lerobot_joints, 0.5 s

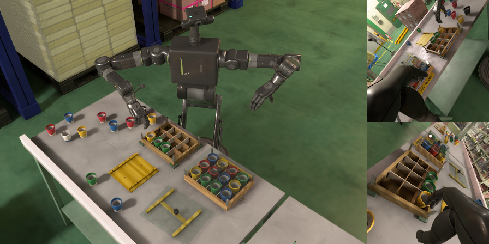R joints 67 74 -65 121 88 -57 -6, 407 -241 952, 1 0 -100, 63 78 0, 57, tips 15 11 124, 24 83 125, 7 83 125, -10 40 66, -21 39 59. L joints -12 92 40 103 123 -87 -40, 352 399 1118, 0 0 -100, -50 87 0, 96, tips 15 12 123, 21 -106 124, 4 -106 125, -13 -107 122, -28 -104 102. Torso joints 285. Base. Camera 1808 300 2265, -73 -16 -66, -18 98 -4
{"right_j1.pos": 67.4, "right_j2.pos": 73.8, "right_j3.pos": -64.5, "right_j4.pos": 121.2, "right_j5.pos": 87.8, "right_j6.pos": -57.3, "right_j7.pos": -6.2, "right_grip.pos": 59, "right_thumb_x.pos": 14.6, "right_thumb_y.pos": 11.1, "right_thumb_z.pos": 124.0, "right_index_x.pos": 23.8, "right_index_y.pos": 82.8, "right_index_z.pos": 125.2, "right_middle_x.pos": 6.5, "right_middle_y.pos": 83.4, "right_middle_z.pos": 125.3, "right_ring_x.pos": -9.8, "right_ring_y.pos": 40.3, "right_ring_z.pos": 66.0, "right_little_x.pos": -21.1, "right_little_y.pos": 39.4, "right_little_z.pos": 59.4, "left_j1.pos": -11.7, "left_j2.pos": 92.1, "left_j3.pos": 40.4, "left_j4.pos": 102.8, "left_j5.pos": 123.1, "left_j6.pos": -87.0, "left_j7.pos": -39.7, "left_grip.pos": 100, "left_thumb_x.pos": 15.1, "left_thumb_y.pos": 12.0, "left_thumb_z.pos": 123.1, "left_index_x.pos": 21.1, "left_index_y.pos": -105.7, "left_index_z.pos": 124.2, "left_middle_x.pos": 4.0, "left_middle_y.pos": -106.2, "left_middle_z.pos": 125.3, "left_ring_x.pos": -12.6, "left_ring_y.pos": -106.9, "left_ring_z.pos": 121.5, "left_little_x.pos": -28.1, "left_little_y.pos": -104.4, "left_little_z.pos": 102.2, "t1.pos": 284.6, "forward.pos": 0.0, "left.pos": 0.0, "turn_left.pos": 0.0}

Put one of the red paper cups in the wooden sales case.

{"right_j1.pos": 60.9, "right_j2.pos": 90.5, "right_j3.pos": -63.3, "right_j4.pos": 116.7, "right_j5.pos": 116.4, "right_j6.pos": -59.6, "right_j7.pos": -51.7, "right_grip.pos": 59, "right_thumb_x.pos": 14.6, "right_thumb_y.pos": 11.1, "right_thumb_z.pos": 124.0, "right_index_x.pos": 23.8, "right_index_y.pos": 83.0, "right_index_z.pos": 125.2, "right_middle_x.pos": 6.5, "right_middle_y.pos": 83.5, "right_middle_z.pos": 125.4, "right_ring_x.pos": -9.8, "right_ring_y.pos": 40.2, "right_ring_z.pos": 65.6, "right_little_x.pos": -20.8, "right_little_y.pos": 39.3, "right_little_z.pos": 59.0, "left_j1.pos": -11.7, "left_j2.pos": 92.1, "left_j3.pos": 40.4, "left_j4.pos": 102.8, "left_j5.pos": 123.1, "left_j6.pos": -87.0, "left_j7.pos": -39.7, "left_grip.pos": 100, "left_thumb_x.pos": 15.0, "left_thumb_y.pos": 12.0, "left_thumb_z.pos": 123.1, "left_index_x.pos": 21.1, "left_index_y.pos": -105.7, "left_index_z.pos": 124.2, "left_middle_x.pos": 4.0, "left_middle_y.pos": -106.2, "left_middle_z.pos": 125.3, "left_ring_x.pos": -12.6, "left_ring_y.pos": -106.9, "left_ring_z.pos": 121.5, "left_little_x.pos": -28.1, "left_little_y.pos": -104.4, "left_little_z.pos": 102.2, "t1.pos": 284.6, "forward.pos": 0.0, "left.pos": 0.0, "turn_left.pos": 0.0}
